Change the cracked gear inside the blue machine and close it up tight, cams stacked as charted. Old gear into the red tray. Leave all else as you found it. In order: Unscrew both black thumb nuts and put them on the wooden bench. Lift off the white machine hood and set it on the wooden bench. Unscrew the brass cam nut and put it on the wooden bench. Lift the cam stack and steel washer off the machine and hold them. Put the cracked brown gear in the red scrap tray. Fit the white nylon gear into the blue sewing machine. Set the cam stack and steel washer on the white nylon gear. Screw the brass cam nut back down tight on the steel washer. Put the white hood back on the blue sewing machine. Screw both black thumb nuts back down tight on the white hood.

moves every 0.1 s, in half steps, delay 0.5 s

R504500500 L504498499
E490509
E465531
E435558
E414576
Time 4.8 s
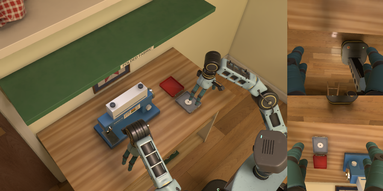C554 R572754433500600500428500431112t519434631i519566631m481566631r481434631e636737414 L495761357500600500572500569112t519566631i519434631m481434631r481566631e534742301

E414576
E437556
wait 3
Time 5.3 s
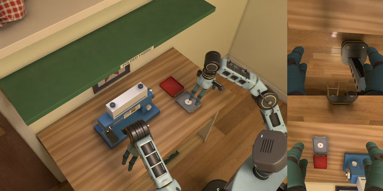C554 R572754434500600500428500431112t519434631i519566631m481566631r481434631e636737414 L495761357500600500572500569112t519566631i519434631m481434631r481566631e534742301

hold
hold
hold
hold
R503496500 L503496500
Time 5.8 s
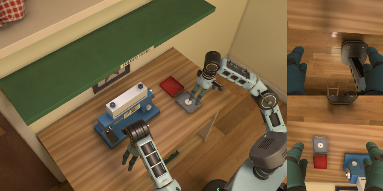C554 R572754434500600500428500431112t519434631i519566631m481566631r481434631e636737414 L495761357500600500572500569112t519566631i519434631m481434631r481566631e534742301

R503490500e497492500 L503490500e499492504
R501480499e497482500 L503480500e499480504
R504470498e499470501 L503468500e499468501
R504458498e499460501 L503458500e500458503
R504448498e497452500 L503448500e499450504
R503440500e493448499 L503438500e500444506
R503432500e486444486 L503430500e502440510
R503432500e487442485 L503430500e502440510
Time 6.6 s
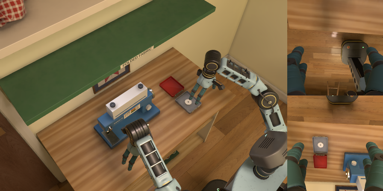C554 R572752434500600500428500431112t519434631i519566631m481566631r481434631e636736414 L495759357500600500572500569112t519566631i519434631m481434631r481566631e534741301

R503436500e491442492 L504436501e500442506
R504438498e496442496 L504438498e499442504
R503440500e496444499 L503440500e500442503
R504440501e497444500 L503440500e500442503
R504440498e497444500 L503440500e500442503
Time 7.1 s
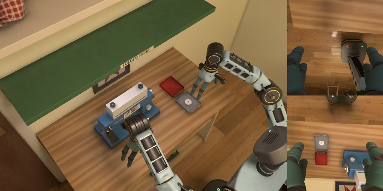C554 R572740434500600500428500431112t519434631i519566631m481566631r481434631e635724413 L495746357500600500572500569112t519566631i519434631m481434631r481566631e534729302

R504440498e497444497 L504440498e502442504
R504442498e499446501 L504442498e500444503
R504442498e496446499 L506440500e500444503
R503444500e499446504 L504442501e497444503
R503442500e497446503 L504442501e499444504
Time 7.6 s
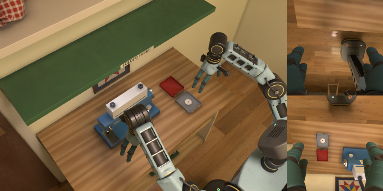C554 R572728434500600500428500431112t519434631i519566631m481566631r481434631e635714412 L495735357500600500572500569112t519566631i519434631m481434631r481566631e534719302

R504442501e496444502 L503440500e499442504
R506440500e496444499 L503440500e502442504
R504444498e499446504 L504442498e500444503
R504444498e499446504 L504442498e500444503
R503444500e497448506 L504444498e499444501
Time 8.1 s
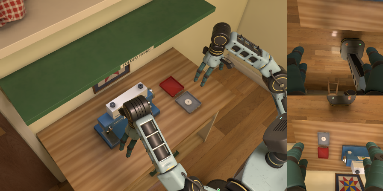C554 R572717433500600500428500431112t519434631i519566631m481566631r481434631e635702412 L495724357500600500572500569112t519566631i519434631m481434631r481566631e534707302

R504442501e497444500 L503440500e499444504
R504440501e496444499 L503440500e500442506
R504440498e496444499 L503440500e499442504
R504440498e497444500 L504440498e499442504
R504442498e497446503 L504440498e499444504
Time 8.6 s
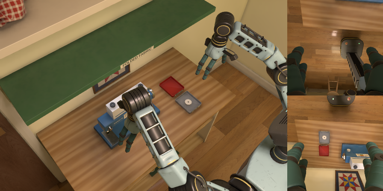C554 R572705433500600500428500431112t519434631i519566631m481566631r481434631e635690412 L495712357500600500572500569112t519566631i519434631m481434631r481566631e534696302

R506444500e499446504 L506442500e499444504
R506446500e499448507 L504444501e500446503
R506452500e503450514 L504450501e497446500
R503458500e507450515 L503458500e496450496
R503470500e506462511 L504468498e496462496
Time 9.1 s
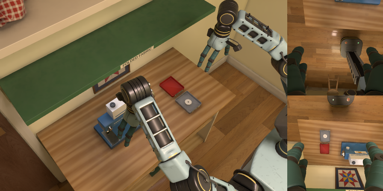C554 R572693433500600500428500431112t519434631i519566631m481566631r481434631e635678412 L495700357500600500572500569112t519566631i519434631m481434631r481566631e534684302

R504480498e503476506 L504480498e499476499
hold
hold
hold
hold
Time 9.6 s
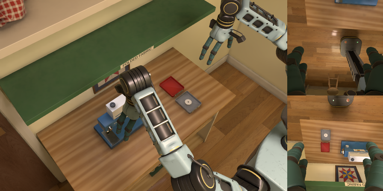C554 R572683433500600500428500431112t519434631i519566631m481566631r481434631e636667414 L495690357500600500572500569112t519566631i519434631m481434631r481566631e534673302

R503526500500530500500t500506500i500494500m500494500r500506500e516502518 L517526519500522500500t500494500i500506500m500506500r500494500e484516499
R501556501501564501500t500512500i500488500m500488500r500512500e533504537 L532558539499546499500t500488500i500512500m500512500r500488500e473526496
R501592501501600501500t500511500e545514560 L547594561497574500500t500488500i500512500m500512500r500488500e467534499
R500610503503622503500t500511500i500489500m500489500r500511500e544516558 L555616575496590499500t500489500i500511500m500511500r500489500e469534509
R500622503503634503500t500511500i500489500m500489500r500511500e537522554 L563628585496600499500t500489500i500511500m500511500r500489500e471534519
R500626500504640501500t500511500i500489500m500489500r500511500e525524546 L565634585499604501500t500489500i500511500m500511500r500489500e472532526
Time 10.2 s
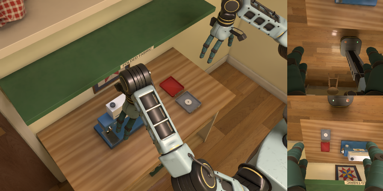C554 R572682433500600500428500431112t519434631i519566631m481566631r481434631e637664414 L495689357500600500572500569112t519566631i519434631m481434631r481566631e534669301

R501628499503644500500t500511500i500490500m500490500r500510500e514530546 L567638583509604520500t500489500i500511500m500511500r500489500
R500628497503644503500t500511500i500490500m500490500r500510500e508532544 L568638579519606535500t500489500i500511500m500511500r500489500
R500630497510644518500t500511500i500489500m500489500r500511500e523524539 L570636581519606535500t500489500i500511500m500511500r500489500
R501630496519644532500t500510500i500489500m500489500r500511500 L571634582506606525500t500490500i500511500m500511500r500489500
R503632497516644532500t500505499i500490499m500490499r500509499e523510519 L571632585493604519500t500495500i500505500m500505500r500495500
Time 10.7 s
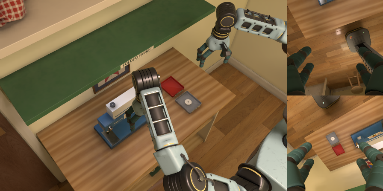C554 R571699434500600502401501489084t519451631i519551632m481551632r481449632e644666424 L503706368500600497596501528084t519549631i519449631m481449631r481551631e528675301

R503632500503644525500t500503499i500495499m500495499e499518518 L568632585486602517500t500497500i500505500m500505500r500495500
R500632503490644519500t500504499i500495499m500495499r500505499e482536527 L563628582486598517500t500496499i500506499m500506499r500494499
R497630503485642516500t500511498i500486497m500486497r500514497e474550536 L557618577486590514500t500489497i500516496m500516496r500484496
R499622501483634515500t500503499i500494499m500494499r500506499 L545594560487574510500t500500499i500502500m500502500r500498500
R500610500483622515500t500497501i500502501m500502501r500498501 L535568545487554505500t500503501
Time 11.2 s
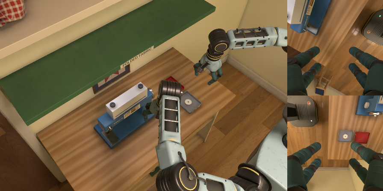C554 R570728434496599511446489583049t519469631i519534632m481534632r481466632e650670432 L516737387482598509585520452048t519531631i519467632m481467632r481533632e523681308

R501586499485598507500 L522540524492534500500
R500562497486572503500t500496501
R500534497490542499500 Lt500501500i500498500m500498500r500502500
R500516497494520500500
R501504499i500501500m500501500
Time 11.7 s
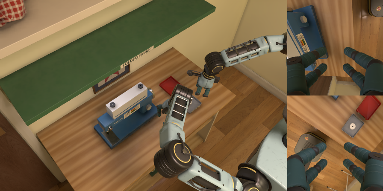C554 R570753435495599510532492594029t519477630i519522629m481522629r481477629e646677437 L526759402479597510543519411030t519523630i519477630m481477630r481523630e523686323

L503498500
hold
hold
hold
hold
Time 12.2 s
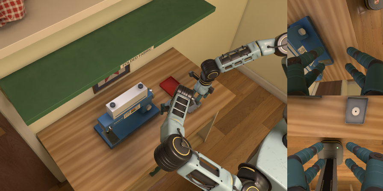C554 R570765435496600504573500568041t519471631i519528631m481528631r481472631e643681439 L529764405480598510529515405041t519529631i519471631m481471631r481529631e524689328

R503498497 L501498496
hold
hold
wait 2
B502502500
B508506499
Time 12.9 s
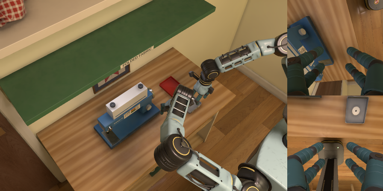C554 R570765435496600504574501568042t519471631i519529631m481529631r481472631e643681439 L529764405480598510529515406042t519529631i519471631m481471631r481529631e524689328

B517513498
B527520496
B535526495
B542531495
B547535495
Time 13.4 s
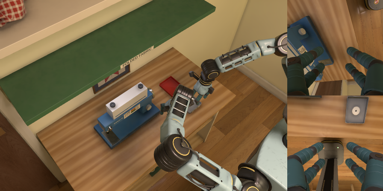C554 R569765435495600504574501568042t519471631i519529631m481529631r481472631e643681439 L529764405480597510529515406042t519529631i519471631m481471631r481529631e523689327

B550537494
B552538493
B552538493
B550537493
B547535494
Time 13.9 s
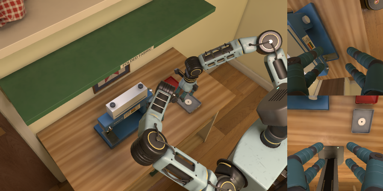C554 R549766440496600504575501567042t519471631i519529631m481529631r481472631e625681442 L508764410480598510528515405042t519529631i519471631m481471631r481529631e505689332

B542531495
B536527496
B528521496
B519514497
B509507499
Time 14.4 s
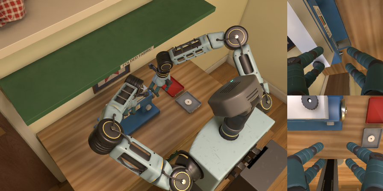C554 R518766448496600504576500565042t519471631i519529631m481529631r481472631e595681448 L477764419481598511525515404042t519529631i519471631m481471631r481529631e471689341

hold
hold
hold
hold
L496502502
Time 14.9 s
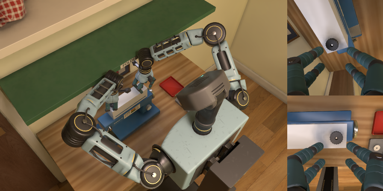C554 R500766452496600504577500564042t519471631i519529631m481529631r481472631e576681452 L458765425481598511524515404042t519529631i519471631m481471631r481529631e450688348

hold
hold
hold
R502508504502500501500 L500508506498500499500
R497520513503500503500 L494518513497502497500
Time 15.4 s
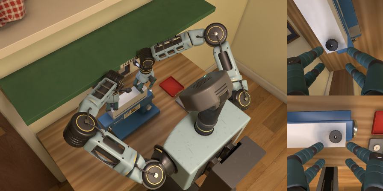C554 R501765452496600504577501564042t519471631i519529631m481529631r481472631e575681452 L459764425481597511524515404042t519529631i519471631m481471631r481529631e449689348

R494532513 L493530515
R497534510 L494534510
R500524503 L499526504
hold
hold
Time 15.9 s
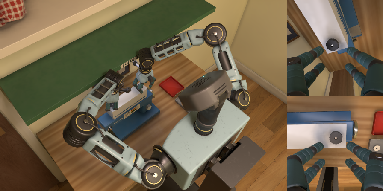C554 R501766453496600505577501564042t519471631i519529631m481529631r481472631e574681453 L459765425481598510524515404042t519529631i519471631m481471631r481529631e449689348

hold
hold
L501500498
R501500498t500512500i500488500m500488500r500512500 L501502498500498500500t500488500i500512500m500512500r500488500
R500502500501498498500 L498502499t500488500
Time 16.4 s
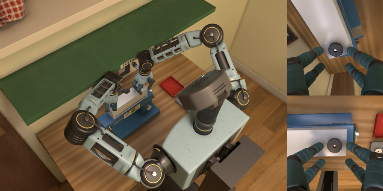C554 R500771454495600505577501564042t519471631i519529631m481529631r481472631e573684454 L458770427482598509523514404042t519529631i519471631m481471631r481529631e449692351

R500502500501494498500t500511500i500489500m500489500r500511500 L497504500501494498500t500488500i500512500m500512500r500488500
R499502502501490498500t500504498i500493497m500493497r500508497 L498502499501492498500t500499499i500505498m500505498r500495498
R502500501501484498500t500511495i500482492m500484492r500516492 L500502497501486498500t500492496i500516493m500514494r500486494
R503500503503478497500t500518491i500471485m500475486r500525486e501518511 L501502496501478498500t500484492i500527487m500523488r500477488
R505500504504462495500t500518492i500470485m500478488r500522488 L502502494505462497500t500481492i500530485m500524487r500476487
R506498508507444492500t500520492i500468485m500484492r500516492 L505502491507442495500t500479492i500531485m500518490r500482490
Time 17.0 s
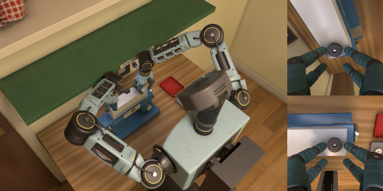C554 R500771454495600505577500564026t519479631i519522631m481522631r481479631e573684454 L458770427482598509524513404027t519521631i519478631m481478631r481522631e449692351

R506498511509418489500t500517493i500472487m500487494r500512494 L508502488511416491500t500480492e506492505
R508498515512390486500t500511497i500481493m500496499r500504499 L512502486512390486500m500516492r500484492e509488505
R506496518513370485500t500513496i500479491m500494497r500506497 L515504486513372485500
R503496521514360483500t500510497i500481493m500496499r500504499 L518504489514360483500
R499496520514356483500t500513496i500478491m500493497r500507497e501516508 L521504491514356483500
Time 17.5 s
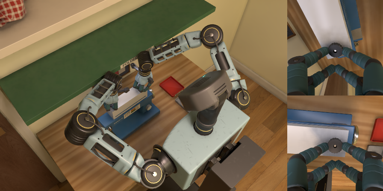C554 R501772455496600506568498573021t519482630i519519630m481506625r481495625e573686455 L458770427483598508535514408021t519519630i519481630m481494626r481505626e449692351

R493496520516356482500t500515495i500475489m500490495r500510495e499514507 L522502495514354483500
R490498518516354482500t500517494i500472487m500487493r500513493e498512506 L523502501516354482500
R487498515516354482500t500519492i500469484m500485491r500515491e499514507 L522500505514354480500
R484498513516354482500t500520492i500468483m500484490r500516490e500514506 L521500510516354482500e502500504
R481498507514354483500e500514506 L518500513516354482500
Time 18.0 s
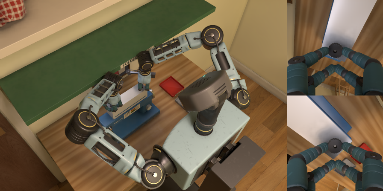C554 R502771458498599512500488599022t519481630i519519631m481506626r481494626e574689457 L460771424486599505589514457021t518518630i519481630m481495626r481505626e450690352

R479498503514354483500m500484491e500514506 L515500516516354482500
R477498499514354483500e502516507 L511498518516354482500e499504502
R478500495516354485500e501516508 L506498521516354482500
R481500489516354485500e501516508 L503496521516354482500e494508500
R483500486516354485500e502516507 L497496521517356480500e497504500
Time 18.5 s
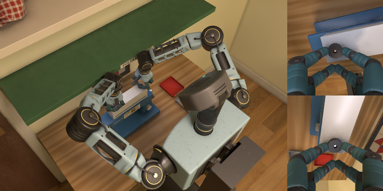C554 R499770462495598519414486550021t519482630i519519631m481506626r481495626e575692459 L464771425494600505583502555021t518518630i519482630m481495627r481505627e452688352

R486502483516354482500e502518507 L493498520517356480500e498504499
R490502481516354482500e500518506 L490500518516354482500e500502500
R494502479516354482500i500470485e502518507 L485500514516354482500e500504503
R499504480514354483500e502518507 L481504513516354482500e497506503
R503504479514354483500e502518507 L479504509516354482500e493510502
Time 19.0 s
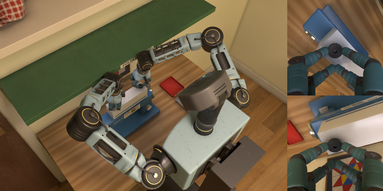C554 R495770462486597519413497452021t519481630i519518631m481506626r481495626e575694460 L466771428497599512495488599021t518519630i519482630m481495627r481505627e452687353

R507504480514354483500e502516507 L478504505516354482500e497508503
R510504482517354483500e500516506 L477506499514354480500
R514504483517354483500e503516505 L478506495516354482500
R516504487516354485500e502514504 L479508490516354482500t500487495i500531484m500516490r500484490
R515504492512378486500i500472486 L484510491514380483500
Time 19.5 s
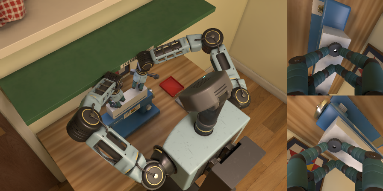C554 R493770458482598512496511401021t519480631i519517630m481506626r481495626e576698462 L464770432493598519412485546015t518513628i519482630m481495627r481505627e452687352

R510502495508422491500 L488510492509422489500
Li500524487
hold
hold
Rt500516494i501480492m500491496r500509496
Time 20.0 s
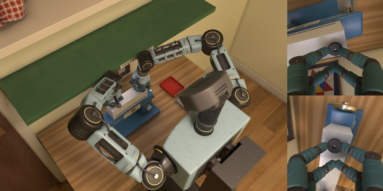C554 R495771454486599505584514447021t519480631i519517630m481506626r481495626e576701463 L460769432485597518415497448015t518514628i519483630m481495626r481505626e454685353

Rt499510497i501488497m500499500r500501500 L498500499500500500500
Rt499511497i501488497m500499500
Ri501488496r500501499
Ri501487496
L500500497500500500500
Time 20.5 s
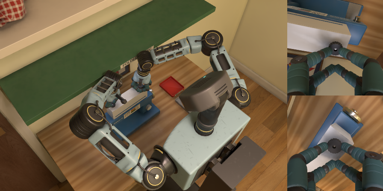C554 R496771454489599504597512479021t519480631i519517630m481506626r481495626e576702463 L459768431484597516437502422010t518514628i519487629m481495626r481505626e455684353

hold
hold
Lm500515490r500485490
Rt500510497i501487496 Lt500486494
Rt500505498i500494498m500499499r500501499 L501504498502502501500t500488496i500521490m500510493r500490493
Rt500499500i500501500m500501500r500499500 L500510500503504503500t500498500i500507497m500496500r500504500
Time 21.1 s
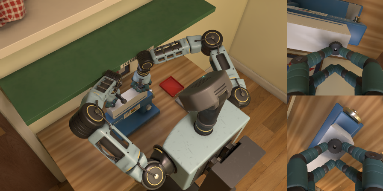C554 R496771454489599504597512478022t518480631i519519631m481507627r481493627e576702463 L459768431484598515438502422010t518514628i519488629m481495626r481505626e455684353

R500502497499504502500t500498500i500502500m500503500r500498500 L500512500503508503500t500508502i500492501m500481504r500519504
R498502499499508502500t500496500i500504500m500505501r500496501 L500514500502510501500t500512502i500487502m500477505r500523505
R497500500497522503500t500494500i500507500m500512502r500489502 L500514503500524503500t500514503i500484502m500482504r500518504
R493500502496542505500t500494500i500507500m500513503r500487503 L500512503496542505500t500516504i500484503m500491502r500509502
R489498504492576509500t500499500i500507501m500512503r500488503 L505512504493576508500t500516504i500494501
R484498507490610512500i500506501m500508502r500491502e498490496 L509514502490610512500t500517504i500500501m500500501
R482498511487636515500i500506501m500505501e497486495 L511514502488636516500t500518504r500499500
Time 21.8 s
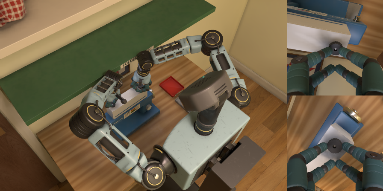C554 R496771453489599504597512478026t518478631i519520631m481508627r481492627e576702463 L459768431484597516436502423010t518514628i519487629m481490627r481510627e455684353

R483498514486648520500i500506501e495482493 L514514499487650518500t500516504i500502500m500501500r500499500
R488498516486654520500i500506501e497484495 L521502497487656518500t500498500
R496498517485656521500r500499500e495484493 L525504490486658520500t500492499i500501500
R501500520485656521500e495484493 L523506488486658520500t500491498m500501500r500499500
R504500520485656521500e494484492 L517506483486656520500t500495499
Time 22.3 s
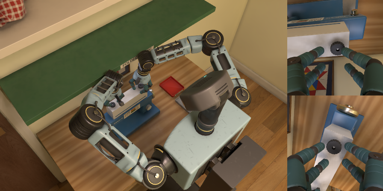C554 R495771455486599505582514444035t518474631i519525630m481523631r481478630e577701463 L461769433486597518413497451033t518521629i519472631m481473631r481527631e453686353

R508500518486656520500i500504501e494484492 L514506480486656520500
R513500516486656520500i500502501e494486492 L510506477486656520500i500498501
R517500514486656520500e494486492 L505506475484656518500
R521500510484656518500i500495500e494486492 L501504474484658518500i500497501
R523500504484656518500e494486492 L497504476484658518500
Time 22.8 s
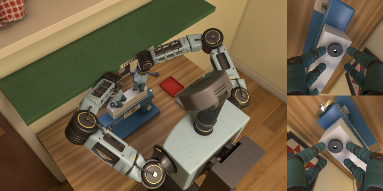C554 R493770459482598513478509403039t518474631i519529631m481525631r481475631e576697461 L465770432495598518423485562035t518527631i519476631m481474631r481526631e449693351

R524500500484656518500e494486492 L491502477484658518500
R522500493484656518500e492488493 L489500480484656518500i500498500
R520502486486656520500e492490493 L482498482484656518500
R515502473485658521500t502505499e491490492 L479498485484654518500i500501500
R506502463485658521500t504505499e491490492 L475498486484656518500i500501500
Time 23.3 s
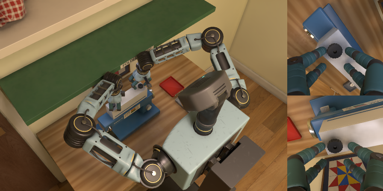C554 R496770462487597520407495464040t518474631i519531632m481525631r481475631e575694460 L466771428498599511510489599034t518526631i519476631m481474631r481526631e447696350

R495502454483658523500t506504499e488488490 L471498488484656518500
R480502449483660523500t508501499e487490491 L468498491484656518500
R468502449483660523500t509497500e487492491 L466498497486656517500i500502499
R482504469483660520500t502497500e498490493 L472498508484656518500
R497502485483658520500t499498501e501486493 L490498521483656520500i500501500
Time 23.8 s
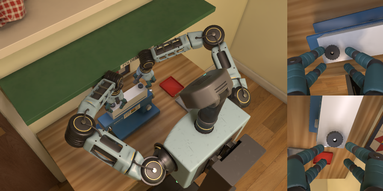C554 R503771465497598519426485566038t514473631i519527631m481525631r481475631e576691459 L464771426493600504593505536036t518526631i519473631m481474631r481526631e446699350

R502500489482658521500i500497499e496484489 L503498527483656522500
R496498489486626517500 L503498521487626518500t500502501
R494498489492580509500t500499500 L498500509492578509500
L494502500496536505500t500502501
L497502497
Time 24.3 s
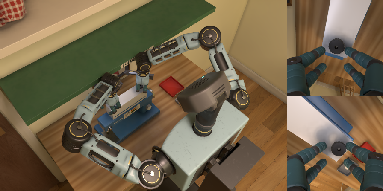C554 R499771455499599510527490596035t520476630i519528632m481525631r481475631e572689456 L457771423485599506573515434034t519524631i519475631m481474631r481526631e445700349

Lt500502501
Lt500503501
Rt500505500i500496500m500495500r500504500 Lt500496500i500505500m500505500r500495500
R501500498502498501500 L503504497t500495500
R501500498502494501500t500505500i500496500 L503504497503496500500t500494500i500505500m500505500r500495500
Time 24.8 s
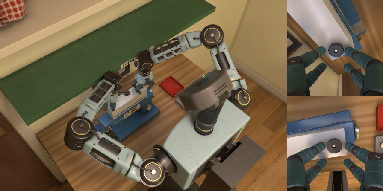C554 R499771454494600504587503549035t519474631i519525631m481525631r481475631e573686455 L457770428482598511504512401034t519525631i519475631m481474631r481526631e445701350

R503500500502492501500t500505500i500496500m500495500r500504500 L501504498503492500500t500495500i500505500m500505500r500495500
R504500501501484498500i500496500r500504500 L503504497501484498500t500499500i500502500m500502500r500499500
R506500502504468495500t500499500i500501500 L504504495504466495500t500495498i500510497m500508497r500492498
R508500507507442492500t500505498i500493498m500494498r500505498 L505506491508442494500t500490496i500517493m500514494r500486494
R512500510510408488500t500510496i500486495m500488495r500512496e501514508 L509506487512404489500t500488496i500521492m500517493r500483493e503494503
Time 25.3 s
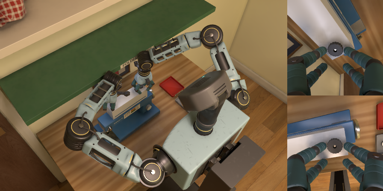C554 R499772454494600505588503548029t519478631i519523631m481522631r481477631e573686455 L457770428482598511502511401028t519522631i519478631m481477631r481523631e445701350

R514500515513376485500t500514495i500480493m500483493r500516494e502516510 L512506484515374486500i500519492
R513498519514358483500m500487494e502516510 L516506485514354483500t501488496i500521492
R507498522516348482500t499513496i500480493e504518511 L520506486516346482500m500505498r500495498
R502496523516346482500m500494498e502516510 L522506490516342482500
R498496524517344480500i500480492e501516508 L524504494516342482500
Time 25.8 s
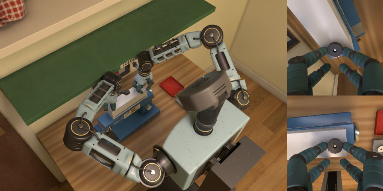C554 R500772454495600506578500562025t519480631i519521631m481517631r481482630e573687455 L457770427482598510518513403022t518519630i519480631m481486629r481514629e445701350

R492496522517344480500i500479492e501516508 L524504500516340482500
R489496519517344480500e502514507 L525504505516340482500
R484496515517346480500e502514507 L522502511516340482500
R481498513516344482500e502514507 L520502514517342480500
R478498507516344482500e502514507 L516500519517342480500
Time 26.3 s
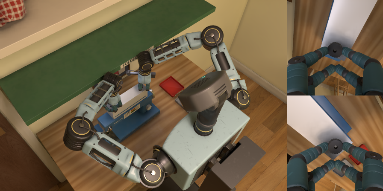C554 R502771458498599512495487599022t519482630i519520631m481505626r481493627e574690458 L460771424487599504590514460022t519518630i519481631m481494626r481507626e446699350

R477498502517344483500e502514507 L511500520517342480500
R477498496517344483500e502514507 L506498524517340480500
R478500492517344483500e503516508 L503498524517340480500
R480500486516344482500e503518508 L498498524517342480500
R484502481518344482500e502518507 L492498522517342480500i500518493
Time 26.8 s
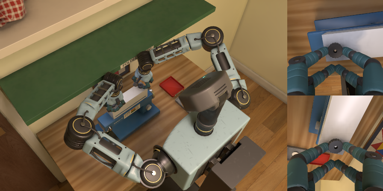C554 R499770462494598519409487539022t518482630i519520631m481505627r481493627e575693459 L465772425495600505578501563021t519519630i519481631m481494626r481507626e446698351

R489502480518344482500e502518507 L486498520520342480500
R493502478517344483500e502518507 L483498517518342482500
R498502477516344482500e503520508 L480498511518342482500
R504504477517344480500e502520507 L478498507517342480500
R508506478518344482500i499482493e500518506 L475500502518340482500
